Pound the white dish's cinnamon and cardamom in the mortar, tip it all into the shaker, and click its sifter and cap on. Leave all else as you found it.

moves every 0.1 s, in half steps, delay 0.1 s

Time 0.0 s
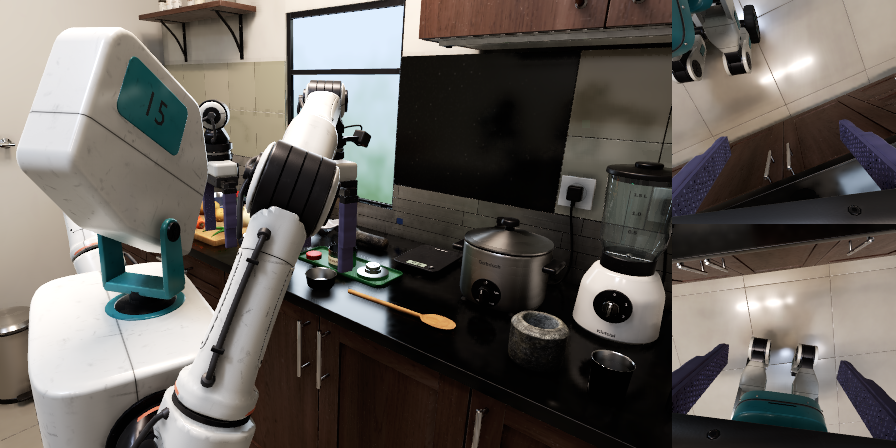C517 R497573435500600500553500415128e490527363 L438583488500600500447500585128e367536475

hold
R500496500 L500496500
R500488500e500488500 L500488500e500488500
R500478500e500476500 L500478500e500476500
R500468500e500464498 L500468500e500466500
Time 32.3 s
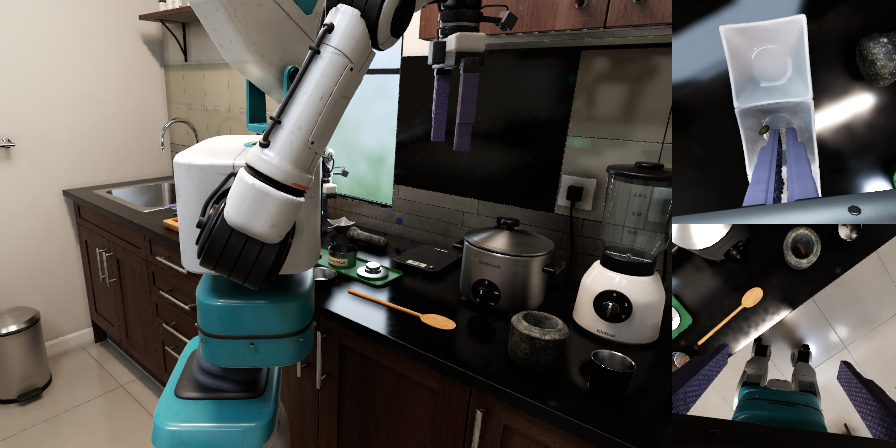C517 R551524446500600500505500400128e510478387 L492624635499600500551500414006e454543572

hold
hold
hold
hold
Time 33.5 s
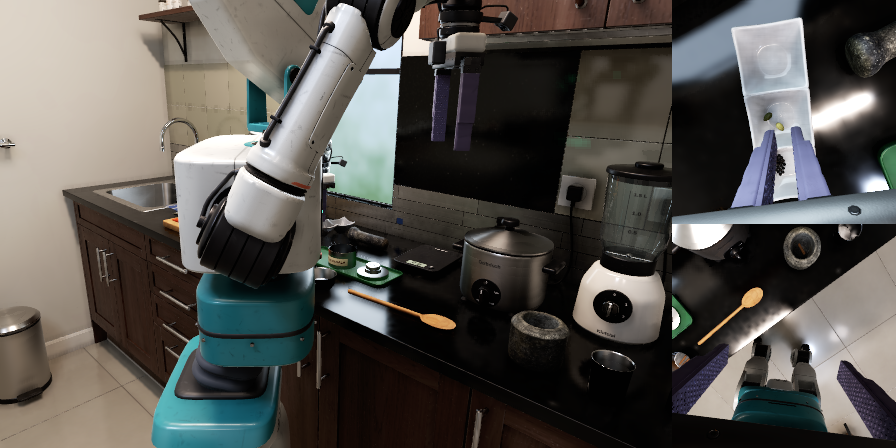C517 R551524447500600500505500400128e510478387 L489614634500600501550501413018e450542571

hold
L500500500
hold
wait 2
L510512513500500500497
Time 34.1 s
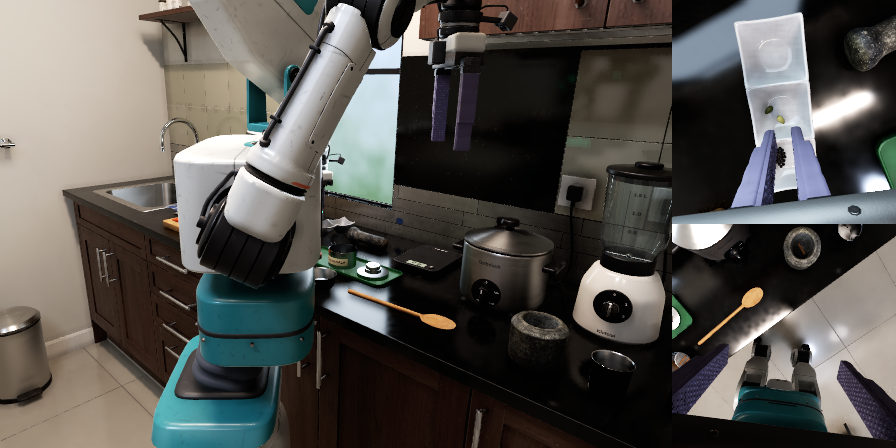C517 R551524447500600500505500400128e510478387 L488613634500600500550500413018e449541570

L521524529500500500496
L526530534
L522530531
L512530520
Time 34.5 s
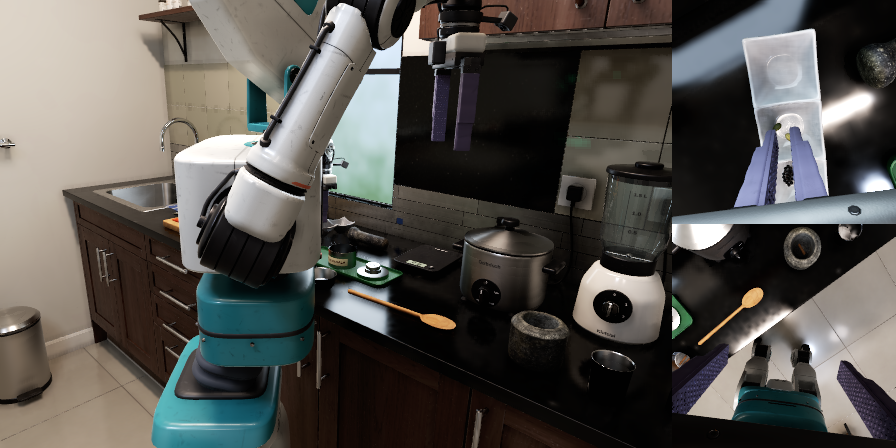C517 R552524447500600500505500400128e510478387 L492618640500600500550500413014e458544572

L505528511500500500497
L500524504
L502520502502500500497
L500512498
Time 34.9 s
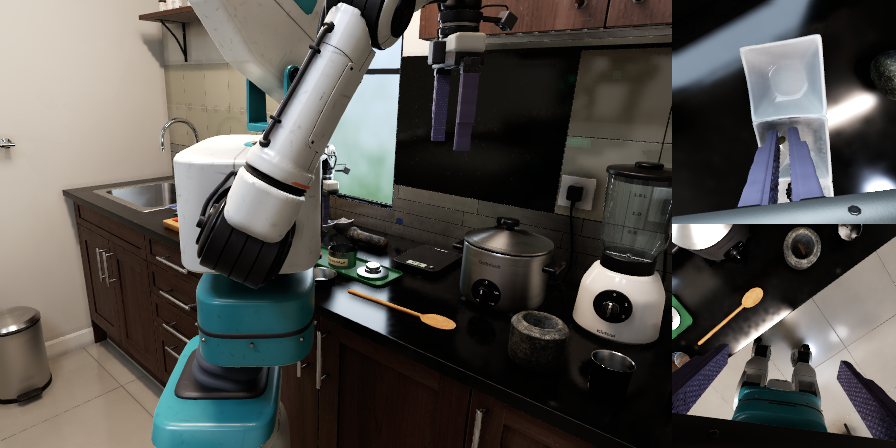C517 R551524447500600500505500400128e510478387 L493623641500600499550500413011e466546573

L501506494500500500497
L499504490
L502504484
L500504482
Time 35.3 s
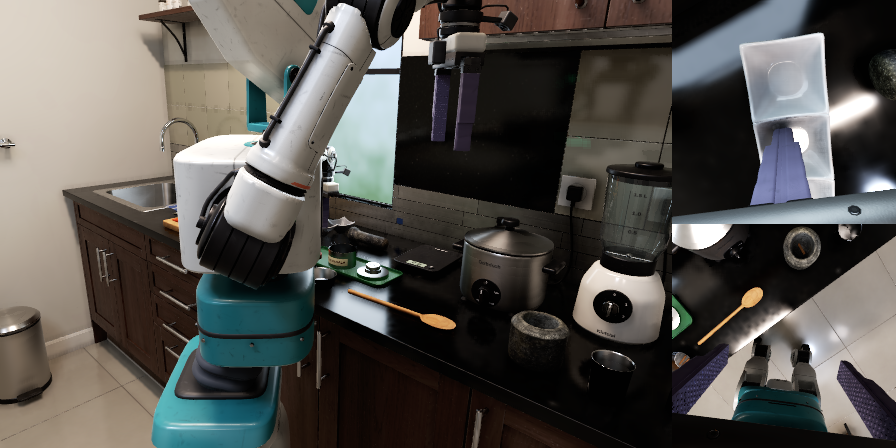C517 R551524447500600500505500400128e510478387 L494624640499600500550500413000e463545573

L502502484
L503498488
L503496494
L500492500
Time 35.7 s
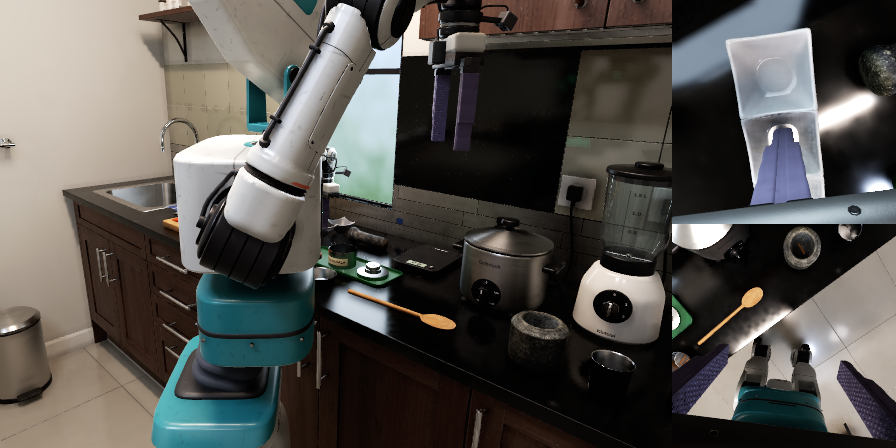C517 R551524447500600500505500400128e510478387 L494624637499600500550501413000e458544572

L496486501500500500521
L488486500
L482490498
L486494498
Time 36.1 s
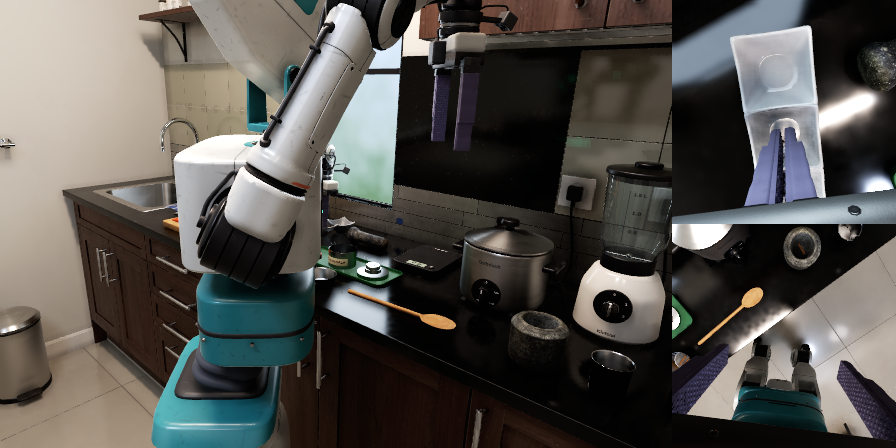C517 R551524447500600500505500400128e510478387 L493622637499600500550501413004e457543572

hold
hold
hold
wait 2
L495504505500500500497
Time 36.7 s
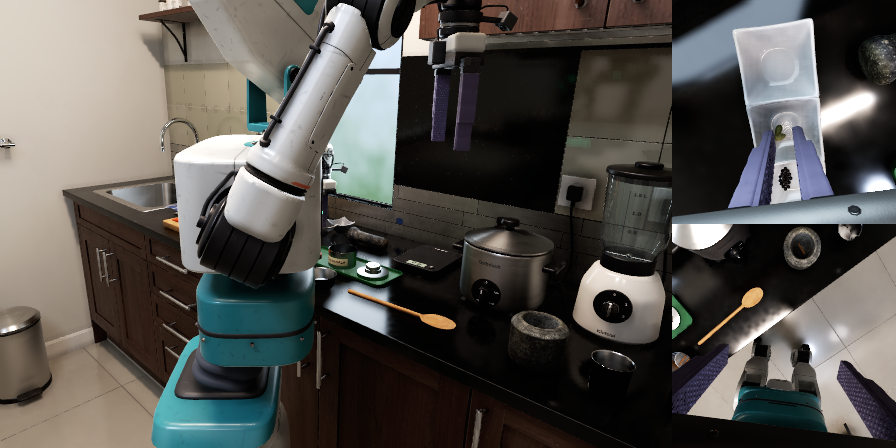C517 R551524447500600500505500400128e510478387 L491621637499600500550501413021e455543572

L492506513500500500496
L495506511
L498506504500500500497
L500508502
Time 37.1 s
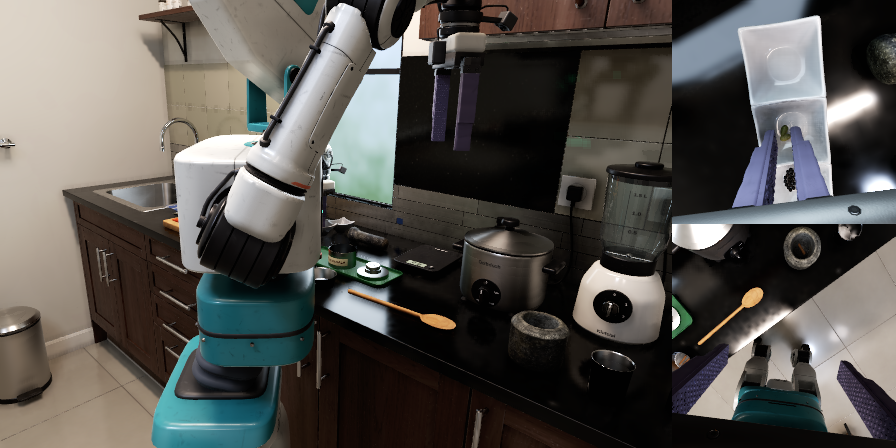C517 R551524447500600500505500400128e510478387 L490622639499600500550500414014e457543572

L498512502500500500497
L500512500
L500510498500500500497
L504508497
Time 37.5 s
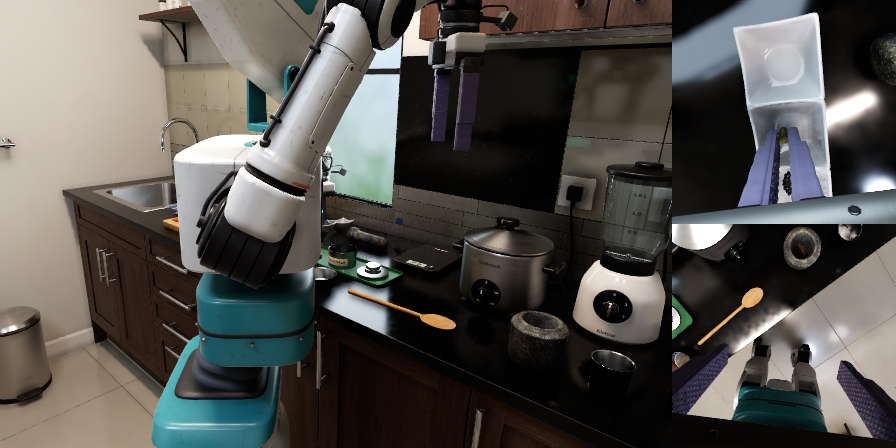C517 R551524447500600500505500400128e510478387 L490624639500600500550500413006e458544572

L507506495500500500497
L511506493
L513504492
L515506490
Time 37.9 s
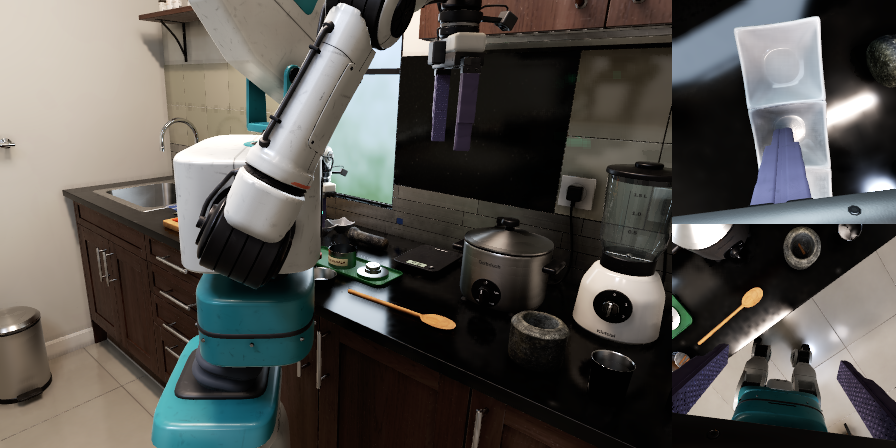C517 R551524447500600500505500400128e510478387 L491624638499600501550501414000e457543572

L513504492
L511502493
L506498497
L502494498
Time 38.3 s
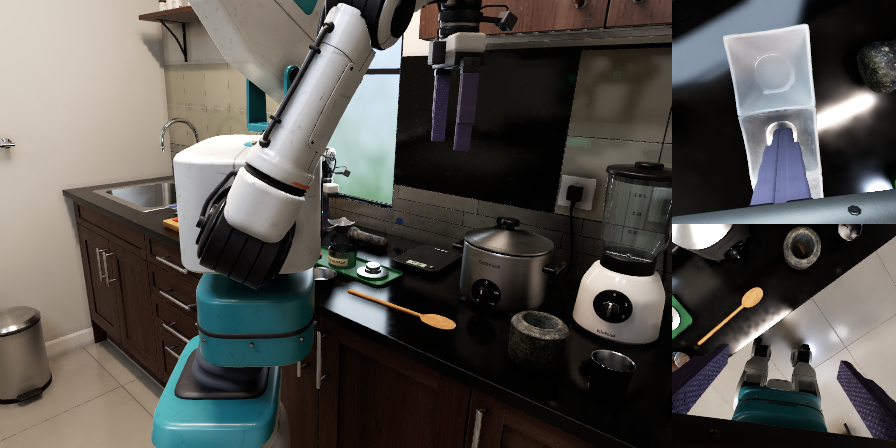C517 R551524447500600500505500400128e510478387 L493624636499600500550501414000e457543572

L500492500500500500521
L496488501
L492486503
L494490503
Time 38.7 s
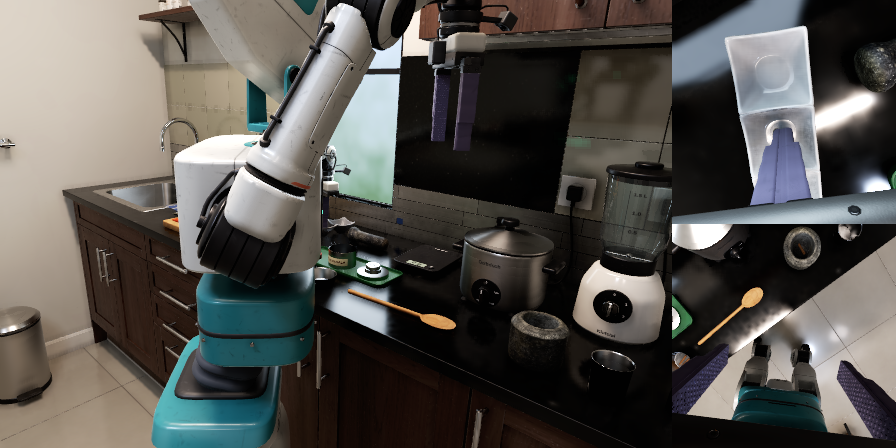C517 R551524447500600500505500400128e510478387 L493622636499600500550501413000e457543572

hold
hold
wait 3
L500504504500500500497
L497508508
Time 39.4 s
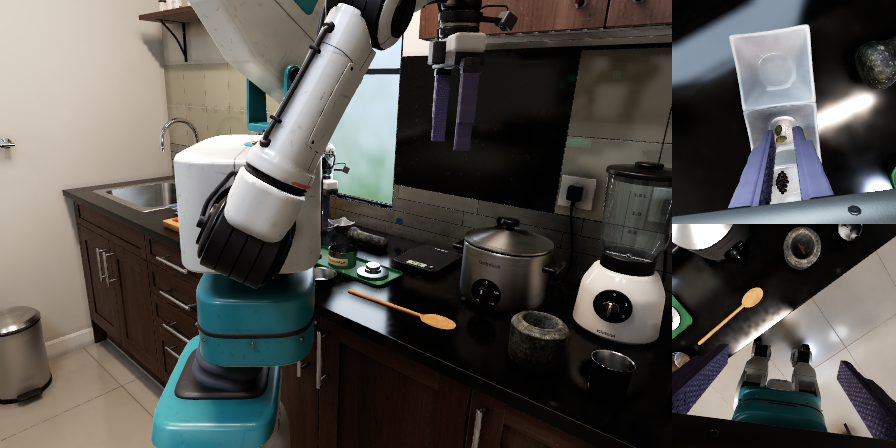C517 R551524447500600500505500400128e510478387 L492621637499600500550501413021e456543572

L497512506
L500512502
L502512500
L500512500
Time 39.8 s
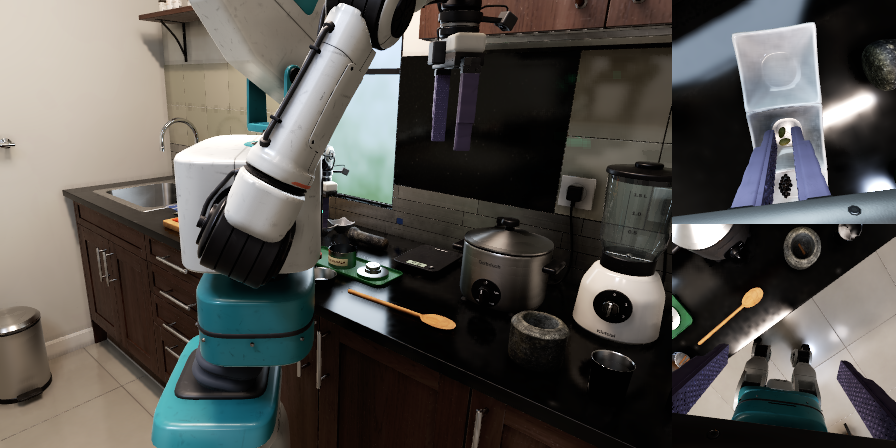C517 R551524447500600500505500400128e510478387 L492623638499600500550500414018e458543572

L498508498
L499506496
L499508494
L497506494
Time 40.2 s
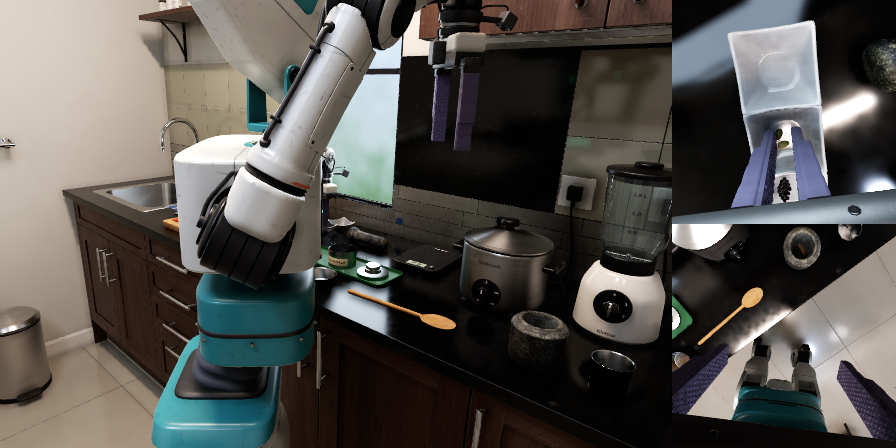C517 R551524447500600500505500400128e510478387 L492625637500600500550501413018e457543572

L497504496498500500500
hold
hold
L498504498500500500497
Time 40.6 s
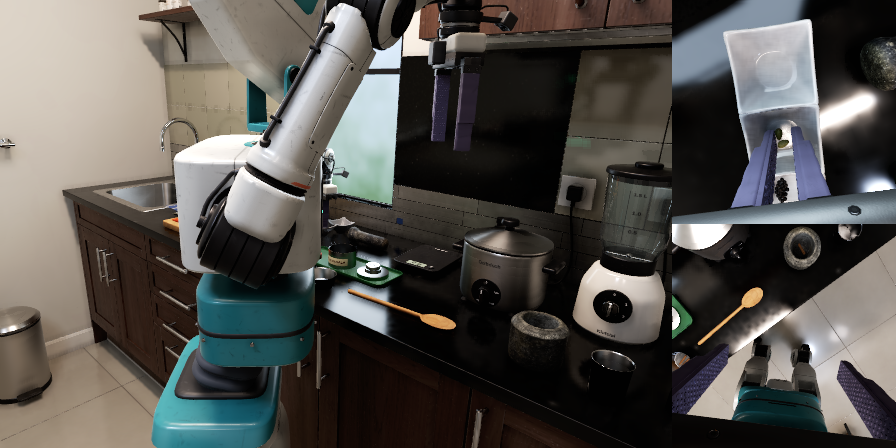C517 R551524447500600500505500400128e510478387 L492625636500600500550500413018e457543572

hold
hold
L498504500498500502497
hold
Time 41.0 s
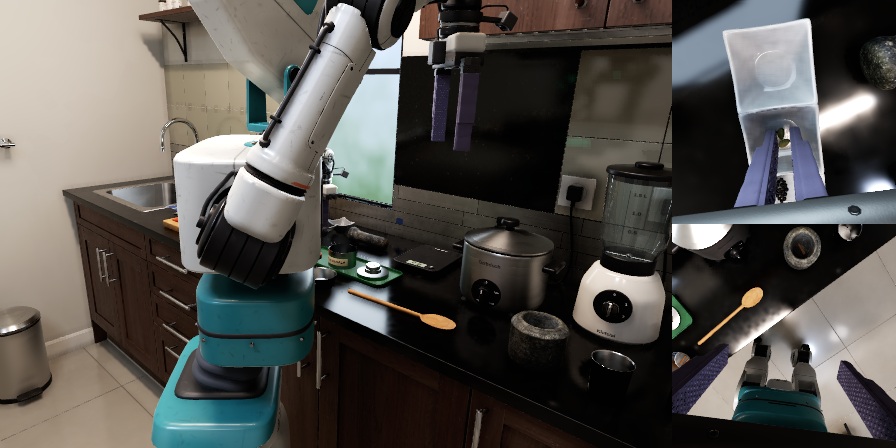C517 R551524447500600500505500400128e510478387 L492625636500600501550500413015e456543572

L498502500500500500497
hold
L500500500500500500497
hold
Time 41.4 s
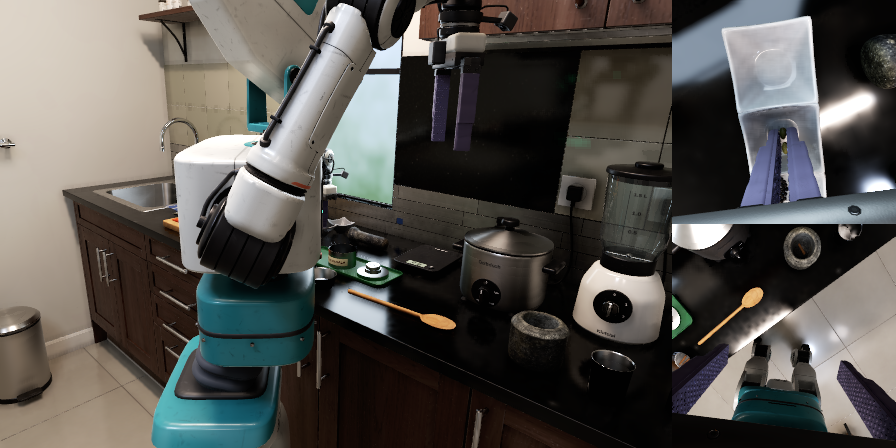C517 R551524447500600500505500400128e510478387 L492626636500600500550500413008e456543572

hold
hold
L500500500
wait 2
L500488500
L500474500
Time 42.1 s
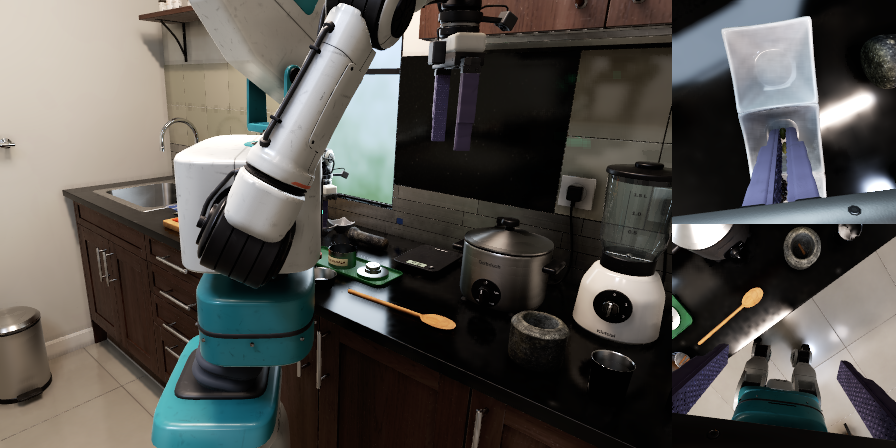C517 R551524447500600500505500400128e510478387 L492626636500600500550500413007e457543572

L498460498e484502498
L499452494e482498496
L499454494e484496496
L497462496e490494497
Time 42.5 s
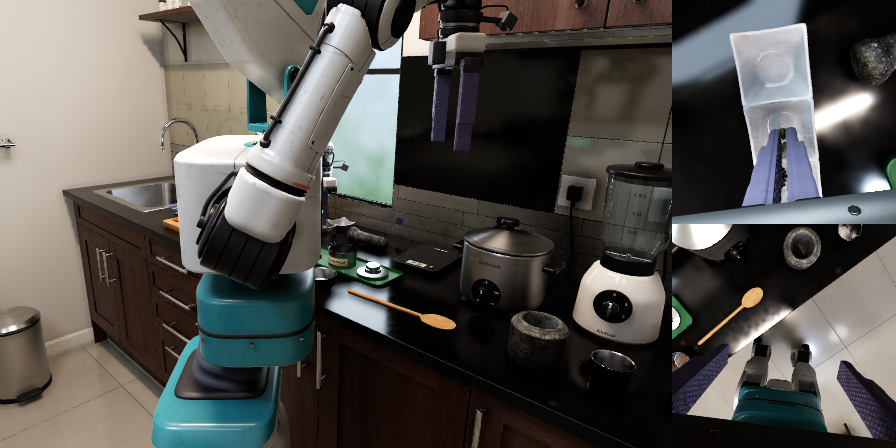C517 R551524447500600500505500400128e510478387 L492617636500600500550500413007e454542571

L500478498
L500494498
hold
hold
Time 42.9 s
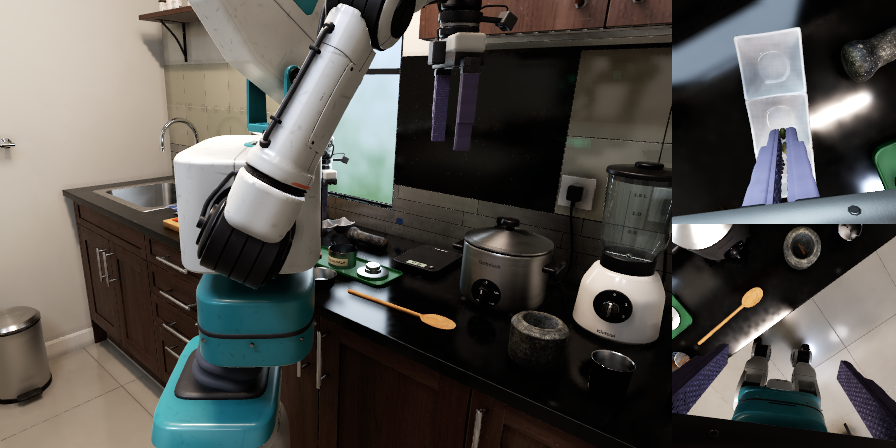C517 R551524447500600500505500400128e510478387 L492612635500600500550500413007e452542571

L513496479
L526492455
L543488427500498500500
L558484405
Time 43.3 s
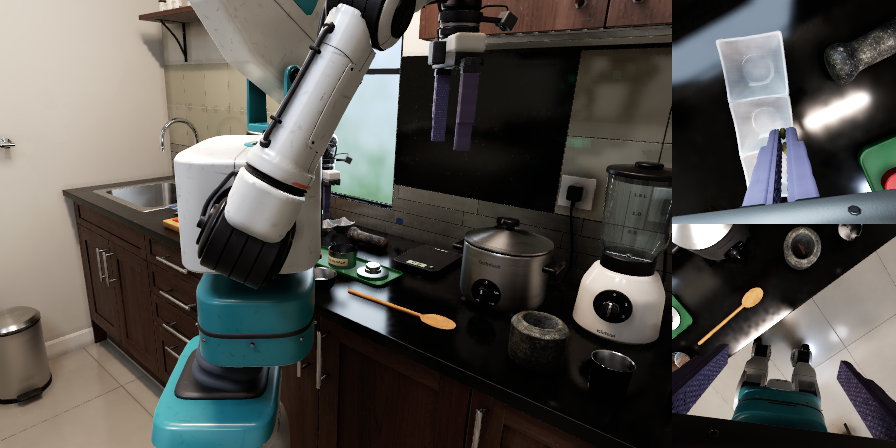C517 R551524447500600500505500400128e510478387 L495611628500600500550500413007e449541570

L564484393e477498493
L564484391
L564486391
L564488389498498500500
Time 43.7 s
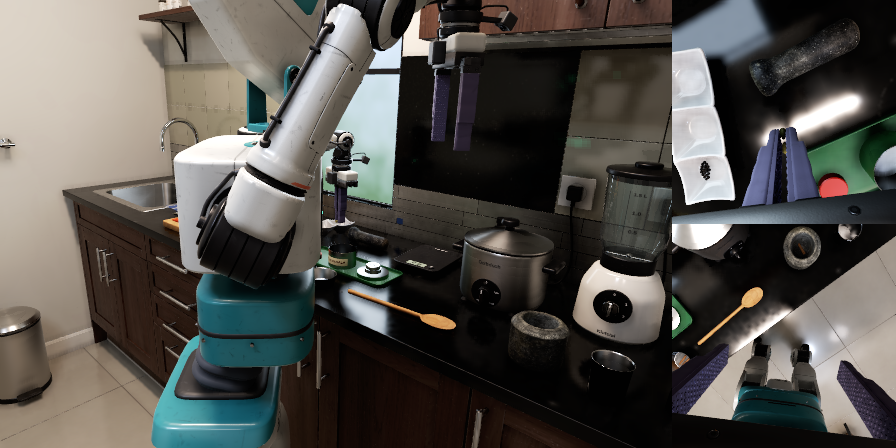C517 R551524447500600500505500400128e510478387 L509608605500600501551501414007e444539569

L566488389
L566488391
L566490389
L566492389
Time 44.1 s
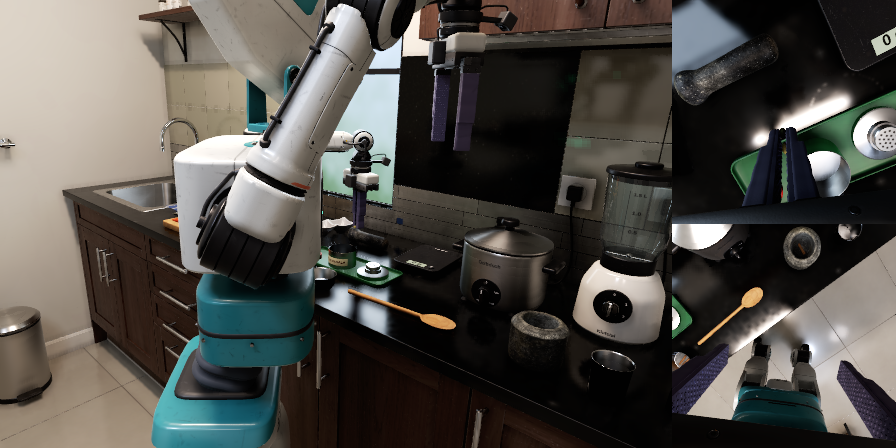C517 R551524447500600500505500400128e510478387 L524605581500600501551501414007e448539570

L566492391
L566490391498498500500
L564492391
L564492391
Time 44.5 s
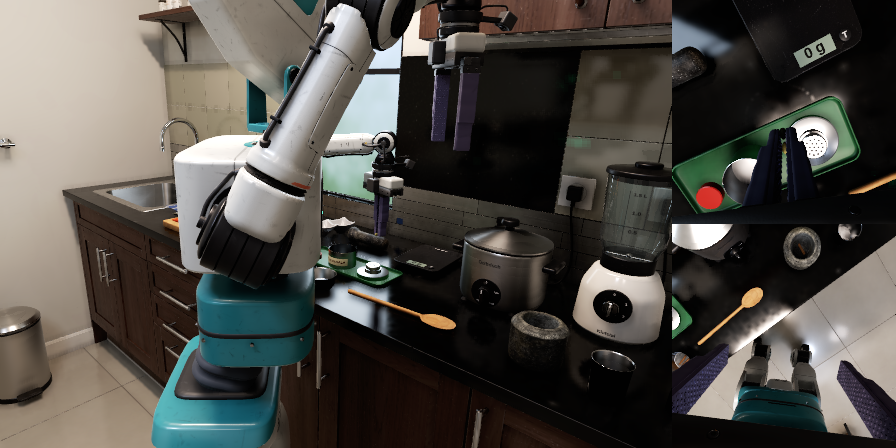C517 R551524447500600500505500400128e510478387 L538603557500600500552500415007e463543573

L566492391e608522493
L566494391e611518482
L566494391500498500500e610516474
L564496389
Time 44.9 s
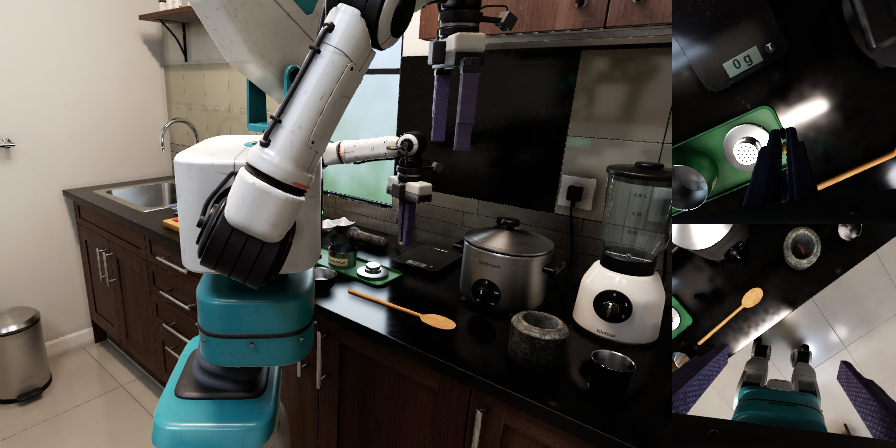C517 R551524447500600500505500400128e510478387 L552601533499600500552501415007e486548571

L566496389
L564496391
L564496391
L566498389e589484431
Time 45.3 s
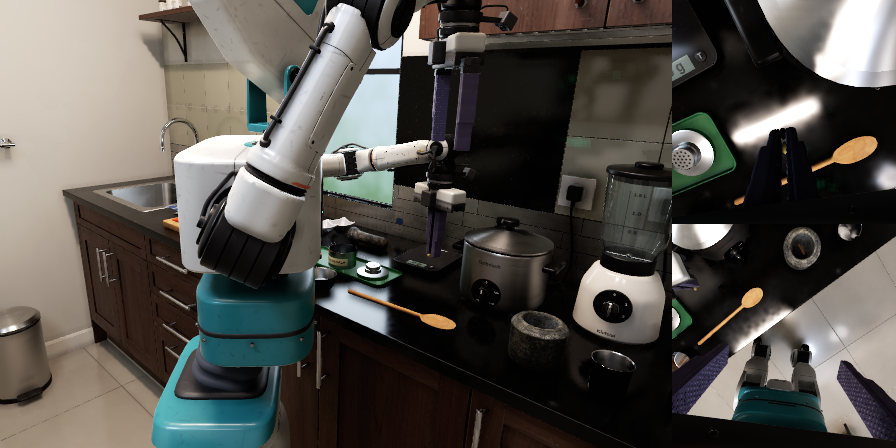C517 R551524447500600500505500400128e510478387 L566600509499600500553501415007e511551560

L566498389e582476424
L566498391500498498500e577482413
L564500391e570492404
L564500391
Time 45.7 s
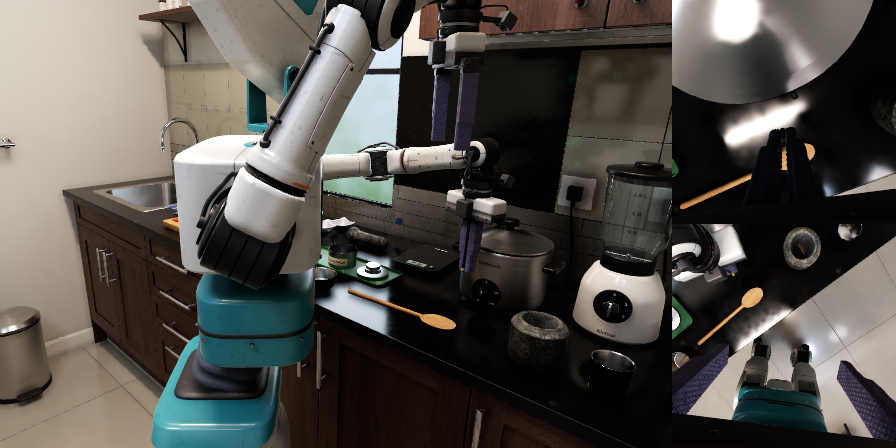C517 R551524447500600500505500400128e510478387 L581600485499600501554501416007e530548542

L566500389
L566502389
L566504391
L563506397
